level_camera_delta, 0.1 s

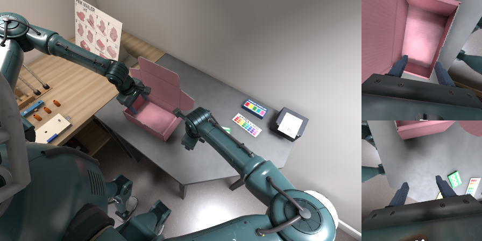R 48 632 280, -1 99 16, 50 -13 85, 70. L -182 632 446, 15 99 8, -50 15 -85, 69. Base. Camera 1594, 0 87 50, 100 0 0

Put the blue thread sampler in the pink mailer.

R499500500500500500500 L499500500500500500500 B499485501
